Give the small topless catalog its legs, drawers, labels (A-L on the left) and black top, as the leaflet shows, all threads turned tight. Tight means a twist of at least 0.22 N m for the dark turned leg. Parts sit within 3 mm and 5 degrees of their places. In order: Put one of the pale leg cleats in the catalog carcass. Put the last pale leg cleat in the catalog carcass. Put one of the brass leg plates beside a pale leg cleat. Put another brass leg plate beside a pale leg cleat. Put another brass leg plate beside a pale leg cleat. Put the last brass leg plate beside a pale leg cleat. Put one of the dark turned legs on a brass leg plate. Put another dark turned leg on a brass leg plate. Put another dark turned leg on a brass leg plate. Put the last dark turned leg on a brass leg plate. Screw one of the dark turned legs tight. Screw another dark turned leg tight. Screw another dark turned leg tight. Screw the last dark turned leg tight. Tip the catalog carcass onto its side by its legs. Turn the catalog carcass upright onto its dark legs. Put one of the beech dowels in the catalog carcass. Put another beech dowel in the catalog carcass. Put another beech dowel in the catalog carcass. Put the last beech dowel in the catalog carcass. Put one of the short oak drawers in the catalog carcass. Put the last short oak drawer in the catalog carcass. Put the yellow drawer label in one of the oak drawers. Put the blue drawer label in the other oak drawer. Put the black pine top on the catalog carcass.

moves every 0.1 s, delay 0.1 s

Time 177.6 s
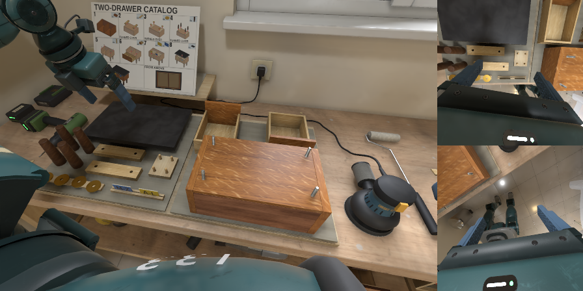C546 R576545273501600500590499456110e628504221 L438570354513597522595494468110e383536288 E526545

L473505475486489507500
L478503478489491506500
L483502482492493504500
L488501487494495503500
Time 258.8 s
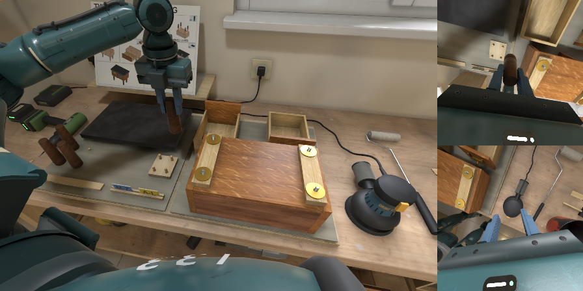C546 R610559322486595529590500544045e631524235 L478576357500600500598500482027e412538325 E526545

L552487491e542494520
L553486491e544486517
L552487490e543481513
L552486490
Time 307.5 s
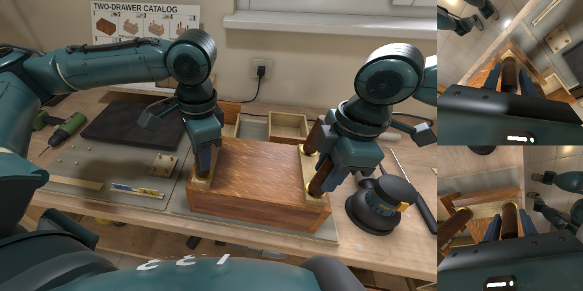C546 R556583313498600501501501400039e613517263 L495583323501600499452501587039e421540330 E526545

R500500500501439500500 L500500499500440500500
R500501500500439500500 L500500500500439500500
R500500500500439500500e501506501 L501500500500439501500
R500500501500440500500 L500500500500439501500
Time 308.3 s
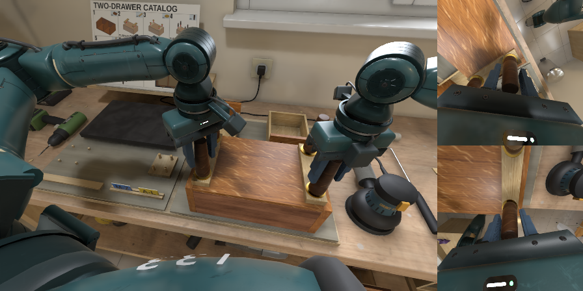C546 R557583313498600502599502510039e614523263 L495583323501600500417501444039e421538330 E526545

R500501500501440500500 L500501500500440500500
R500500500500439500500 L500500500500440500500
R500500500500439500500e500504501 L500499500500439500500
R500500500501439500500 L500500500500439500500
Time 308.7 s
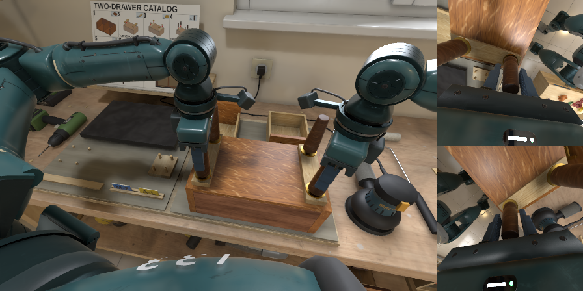C546 R557583313498600502545500589039e615526264 L495583323501600500502500400039e421538330 E526545

R500500500501440500500 L500500500500440500500
R500500500500440500500e500505501 L500500500500440500500
R500499500500439500500 L500500500500439500500
R499500500501439500500 L500500500500439500500e500496500
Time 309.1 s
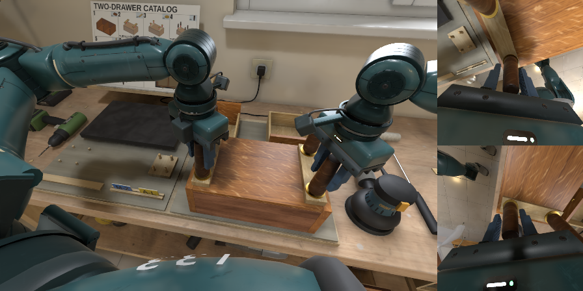C546 R557583313498600502470498595039e615528264 L495583323501600500572499430039e421538330 E526545

R500500500501440500500 L500500500500439500500
R500500500501440500500 L500500500500439500500
R500500500500439500500e500503500 L500501500499440500500
R500500500500439500500e499499500 L500500500500440500500e500496500
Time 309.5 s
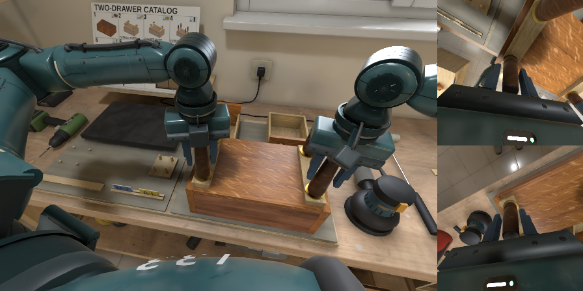C546 R557584313498600502407497537039e615531264 L495584323501600500599499512039e421538330 E526545

R500500500501441500500 L500499500500441501500
R500500500501449500500 L500499500500449500500
R500500500500461500500 L500500500500461500500
R500500500500478500500 L499501500500478500500
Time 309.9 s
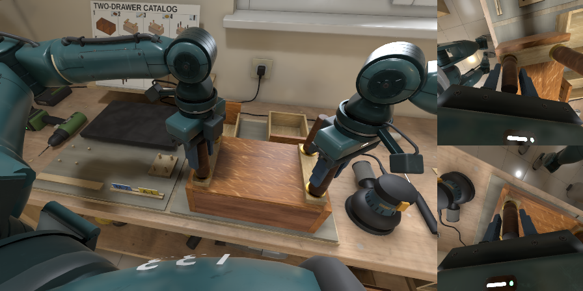C546 R556583313498600502413499450039e615531264 L495583323501600500552500585039e421536330 E526545

R500500500500492500500 L500500500500492500500
hold
hold
R500500500500511500461 L500500500500511500461
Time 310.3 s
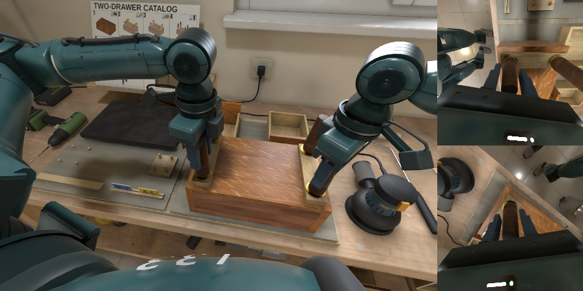C546 R557583313498600501421499439039e615531264 L495583323501600500541500591039e420536330 E526545

R500500500500525500500 L500500500500525500500
R500500500500541500500e499494500 L500501500500541500500
R500500500500553500500 L500500500500553500500
R500500500500559500500 L500500500500559500500e499498500
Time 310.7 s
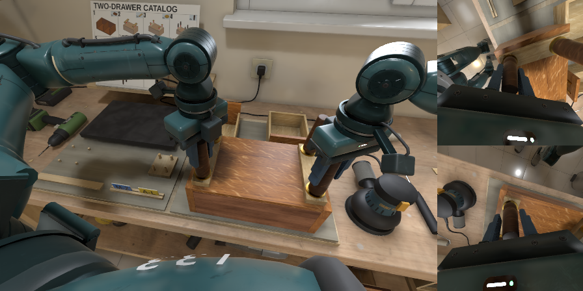C546 R557583313498600502402498479039e615530264 L495583323501600500576500565030e421536330 E526545

R500500500499560500500 L500501500500560500500
R500500500499560500500 L499501500500561500500
R501500500499561500500e499494500 L499501500499561500500
R501500500500561500500 L499501500499561500500
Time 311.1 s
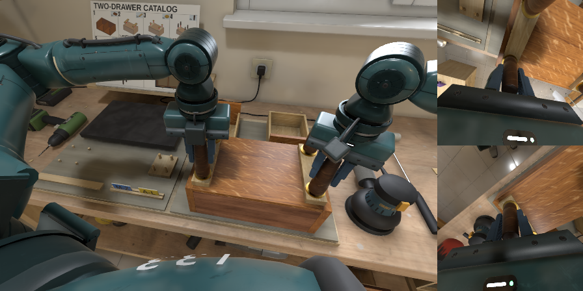C546 R556583313497600502421497562030e615529264 L496583323501600500598499483029e421537330 E526545

R501500500499561499500 L499501500499560500500
R501500500499561499500 L499501500500560500500
R501500500499561500500e500495499 L498501500500561500500e498500500
R501500499499560500500 L498501500499561500500
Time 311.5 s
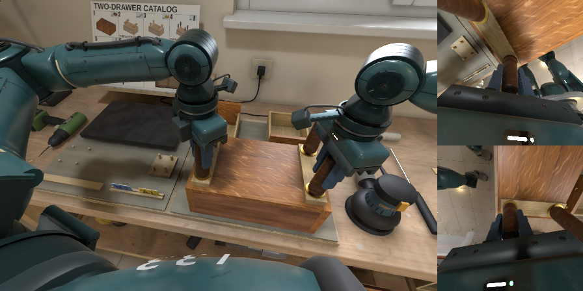C546 R556583313498600503499497600030e615528264 L496583323501600500549500413029e421538330 E526545

R501500499499560500500 L498501500499560500500
R501501499498561500500e499494500 L498501500499560500500
R501501499498561500500 L498501501500561500500
R501501499498561500500 L498501501500561501500
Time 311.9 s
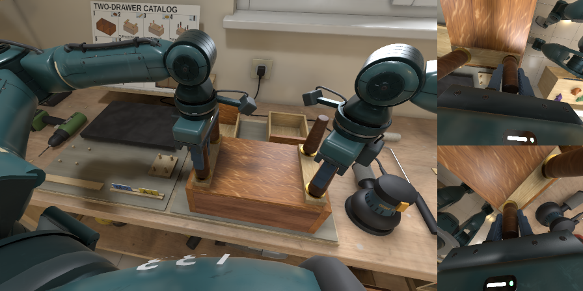C546 R556583314498600503577500564030e615526264 L496583323502600500463500407029e421539330 E526545

R501501499498561500500e499493499 L498501501500560501500e500500500
R501501498498561501500 L498501501500560500500
R501501498499561501500 L498501501500560500500
R501501498499561501500e499493499 L499501502501561500500
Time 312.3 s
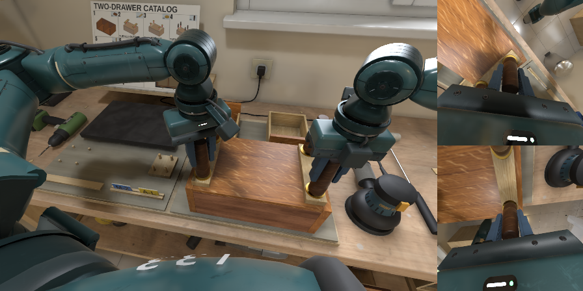C546 R556583314498600503598502481030e614523264 L496583323501600499405501470029e421539330 E526545

R500501498499560501500 L499501502501561500500
R500501498499560501500 L499501502501560500500
R500501498499561501500e498493499 L499501502500560499500
R500501499499561500500 L499501501500561499500e499499499
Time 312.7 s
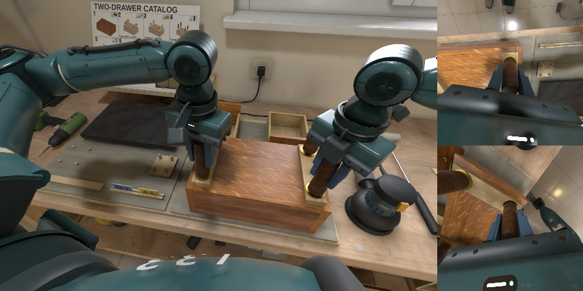C546 R556583314498600502547503412030e613520263 L496583323501600499416501555029e421541330 E526545

R500501499499559500500 L500501501500559499500
R500501499499551500500 L500501501500550500500
R500501499499539500500 L500501501500539500500
R500501499499522500500 L500501501500523500500
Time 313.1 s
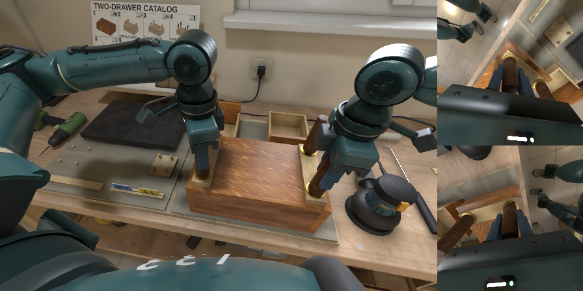C546 R557583314499600503470502404030e613517263 L496583323501600500480501598029e421541330 E526545

R500501499499508500500
hold
hold
R500501499499489501510 L500501501500489500510
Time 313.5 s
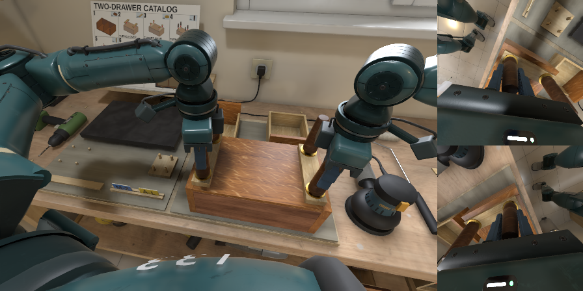C546 R556583314499600503458502409030e612516263 L495583323501600500494500600029e421541330 E526545

R500501499499476500500e501502500 L500501501500475500500
R500501500499459500500 L500501500500459500500
R500499501500446500500 L500500500500447500500e500496500
R500500500500441500500e502508501 L500500500500441500500
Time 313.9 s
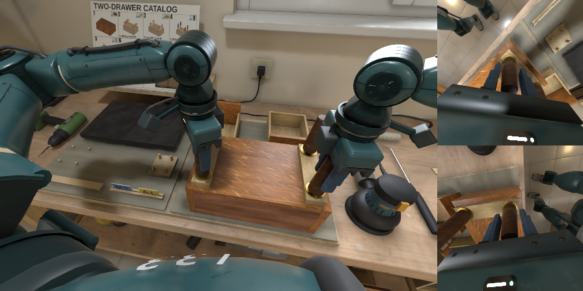C546 R556583313498600502501502400040e613517263 L495583323501600499452501588039e421541330 E526545

R500500500500440500500 L500499500500439500500
R500500500500439500500e501503501 L500499500500439500500
R500501500500439500500 L500501500500439500500
R500499501501439500500 L500500500500439501500
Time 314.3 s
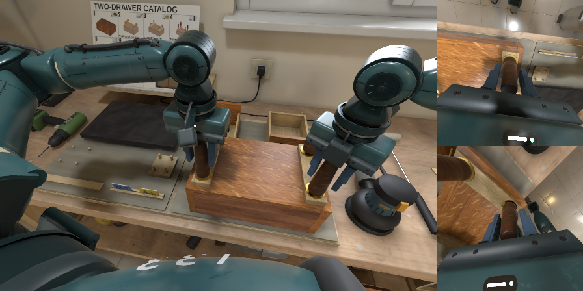C546 R557584313499600502578502437040e614521263 L495583323501600499402501518039e421539330 E526545

R500500500500439500500 L500500500500440501500
R500500500500440500500e501504500 L501500500500440500500
R500500500500440500500 L500500500501439500500
R500499500500439500500 L500500500500439501500
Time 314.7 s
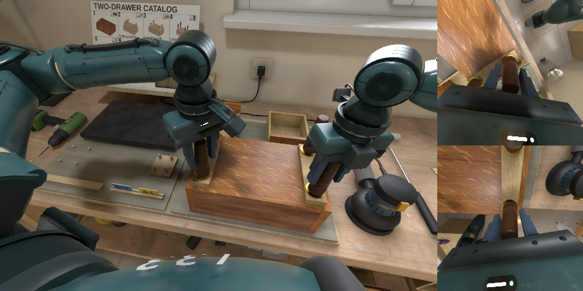C546 R556583313498600502600501510040e614524263 L496583323501600499417501444039e421539330 E526545

R500500500500439500500e502507500 L500500500500440501500
R500501501500440500500 L500500500500440500500
R500500500501440500500e501505500 L500500500500439500500e499495499
R500500500501439500500 L500500500500439500500
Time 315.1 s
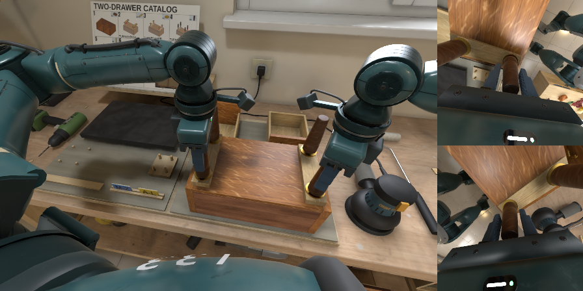C546 R556583313498600502546499589040e614526264 L495583323501600500502500400039e421539330 E526545

R500500500500439500500e501504500 L500500500500439500500
R500500500500440500500 L500500500500440500500
R499500500500440500500e500501500 L500500500500440500500
R500501500500439500500 L500500500500439501500
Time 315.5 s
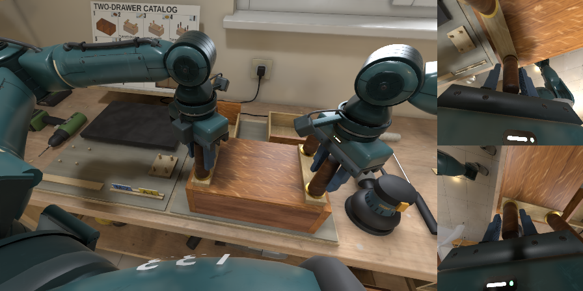C546 R556583313498600502460497592040e615529264 L495583323501600500579499439039e421538330 E526545

R500500500500439500500 L500500500500439501500
R500500500501439500500e501504500 L500500500500440500500e499495499
R500500500501440500500 L500500500500440500500
R500500500501440500500 L500500500500439500500
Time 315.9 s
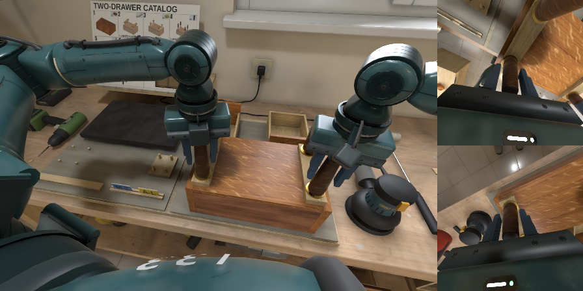C546 R556583313498600502404498526040e615530264 L495583323501600500597499522039e421537330 E526545

R500500500500441500500e500502500 L500500500500441500500
R500500500500449500500 L500500500500449500500
R500499500500460500500 L500500499500461500500
R500500500500477500500 L500500500500478500500
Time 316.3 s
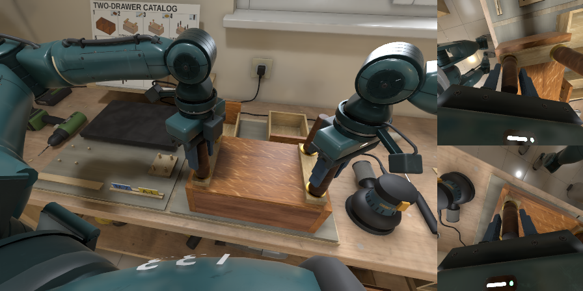C546 R556583313498600502410499456040e615531264 L495583323501600499558500581039e421537330 E526545

L500500500500492500500
hold
hold
R500500500500511500461 L500500500500511500461e500497500
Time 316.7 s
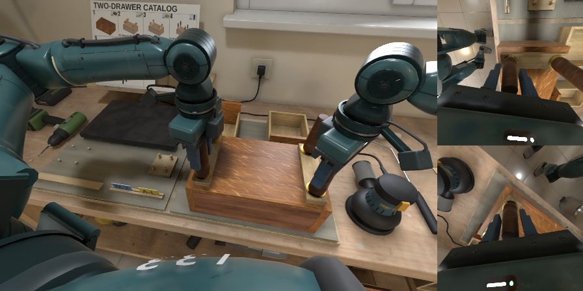C546 R556583313498600501421499439040e615531264 L495583323501600499541500591039e420537330 E526545

R500500500500525500500 L500500500500525500500
R500500500500541500500 L500500500500541500500
R500501500500553500500e500496499 L500501500500553500500
R500501500499559500500 L500501500500559500500e499499500
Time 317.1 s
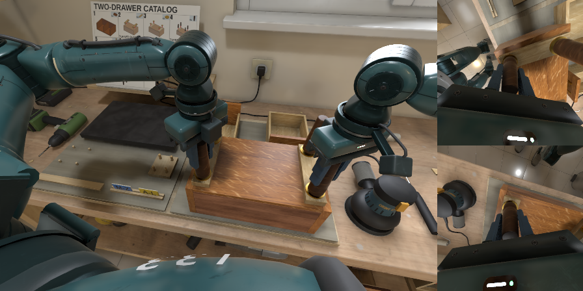C546 R556583313498600502405499469030e615532264 L496583323501600499569500573030e421537330 E526545

R500501500499561500500 L500501500500560500500
R500501500500561500500 L499501500500561500500
R500501500500560500500 L499501500500561499500
R500501500499560500500e501496499 L499501500500561499500
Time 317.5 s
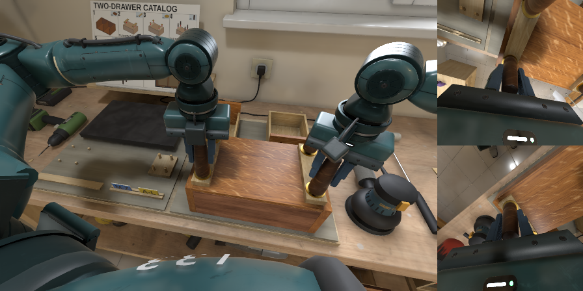C546 R556583313498600502422497562030e615529264 L496583323500600500598500483030e421537330 E526545

R501501500499561500500 L499501500500560500500
R501501499499561500500 L499501500499560500500
R501501499499561500500e499493499 L498501500499561500500
R501501499499561500500 L498501500499561500500
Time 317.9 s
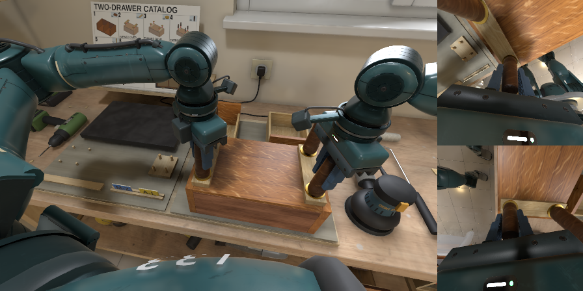C546 R556584313497600502498498600030e615529264 L496584323501600500549500413030e421538330 E526545

R501501499499561499500 L498501500500561500500e498500499
R501501499498561500500 L498501501500560501500
R501501499498560500500 L498501501500560501500
R501501499498560500500e499495500 L498501501500560501500
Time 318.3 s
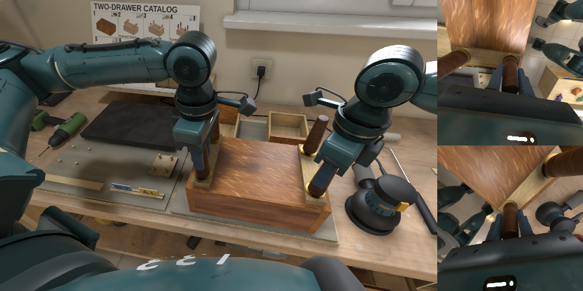C545 R556583314498600503577500564030e615526264 L496584323502600500463501407030e421539330 E526545

R501501499498561500500 L498501501500561500500
R501501499499561501500 L498501501500561500500
R501501499499561501500e499493499 L498501501501560500500e499500500
R501501499499561500500 L499501502501560500500
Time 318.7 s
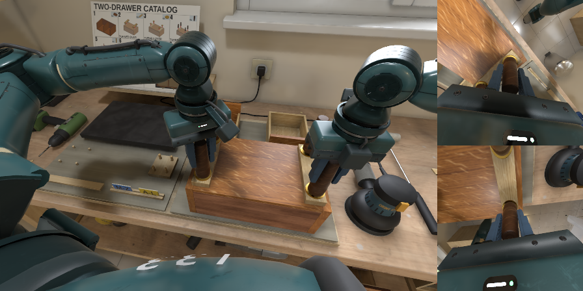C546 R556584314498600503598502481030e614524264 L496584322502600499405501470030e421540330 E526545

R501501499499561500500 L499501502500561500500
R501501499499561500500 L499501502500561500500
R500501499499561500500e498492499 L499501502500560499500e499500499
R500501499499560500500 L500501501500560499500
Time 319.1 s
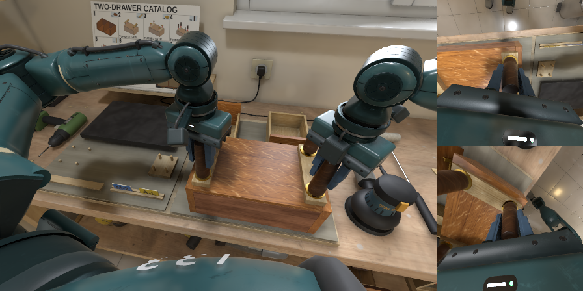C546 R556584314498600502547503412030e614521263 L496584323501600499417501555030e421541330 E526545

R501501499499559500500 L500501501500559499500
R501501499499551500500e497492500 L500501501500551499500
R501501499499539500500 L500501501500539499500
R501501499499522500500 L500501501500522500500
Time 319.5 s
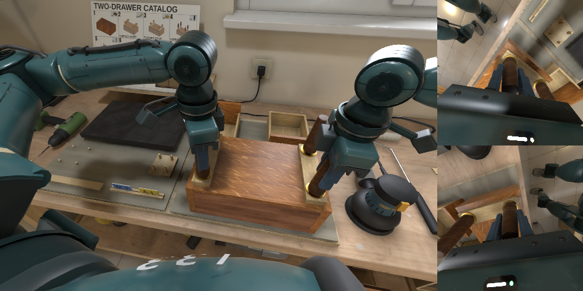C546 R556583314498600503471502404030e613517263 L496583323501600500480500598030e421541330 E526545

R501501499499508500500 L500501501500508500500
hold
hold
R501501499499489500510 L500501501500489500510
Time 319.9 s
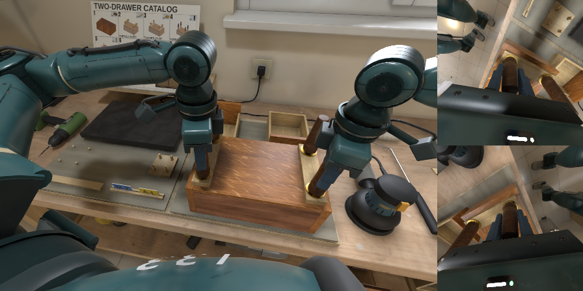C546 R556583314498600503458502409030e613516263 L496583323501600500494500600030e421541330 E526545

R501501499499475500509 L500501501500475500509
R500500500499459500500 L500500500500459500500e500496500
R499499501500447500500e500505502 L500499500500447500500
R499500500500441500500 L500499500500441500500
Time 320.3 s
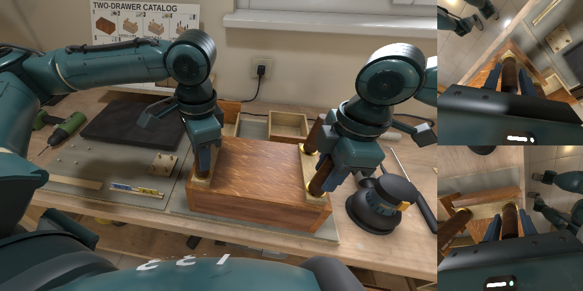C546 R557583313498600502501502400039e613518263 L495583323501600500452501588039e421540330 E526545

R499500500501439500500 L500500500500439500500
R500501500500439500500e502506500 L500501500500439500500
R501500500500439500500 L501500500500439500500
R500500500500440500500 L500500500500440501500
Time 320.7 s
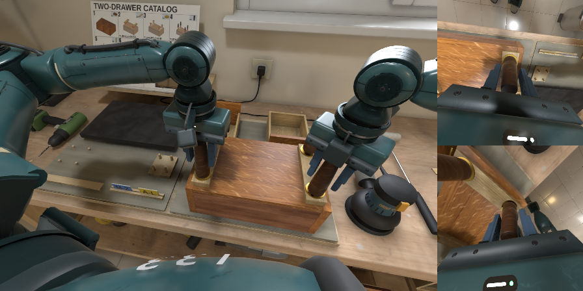C546 R556584313498600502578502437039e614521263 L495584323502600500402502518039e420540330 E526545

R500500500501440500500e501507501 L500500500500440501500
R500500500501439500500 L500500500500439500500
R500500500500439500500e501504500 L500500500500439500500
R500500500500440500500 L500500500500439500500
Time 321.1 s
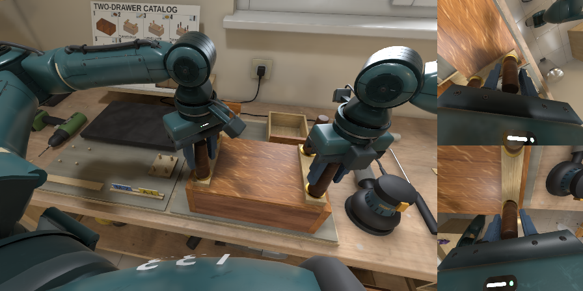C546 R556584313498600502598501521039e614524263 L495584323501600500424501435039e421540330 E526545

R500500501500440500500 L500500500500440500500
R500500500501439500500e501504500 L500500500500440500500e500496501
R500500500501439500500 L500500500500439501500
R500500500500439500500 L500500500500439501500
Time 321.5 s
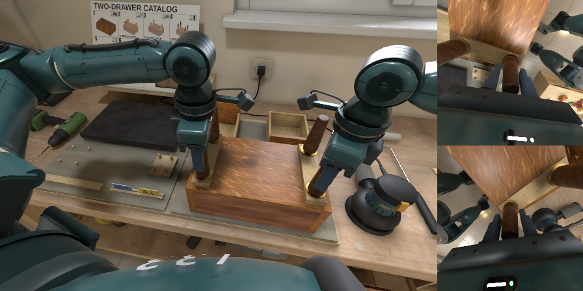C546 R556584313498600502545499589039e615526264 L495584323501600500502500400039e421539330 E526545

R500501500500440500500e500504501 L500500500500440500500
R500500500501440500500 L500500500500440500500
R500499500501439500500 L500500500500439500500
R500500500500439500500 L500500500500439500500e499497500
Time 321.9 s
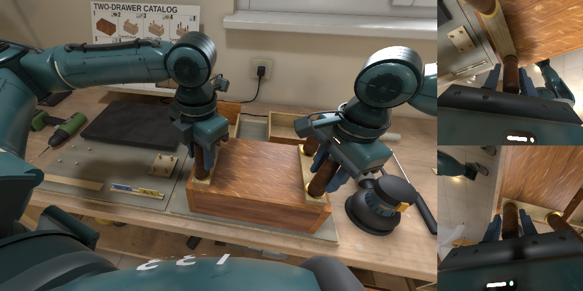C546 R557584313498600502460497592039e615529264 L495584323501600500579499439039e421539330 E526545

R500501500500440500500 L500500500500439500500
R500500500501440500500e500502500 L500500500500440500500
R500500500501439500500 L500501500500440501500
R500500500500439500500e500501500 L500500500500439501500e500496500
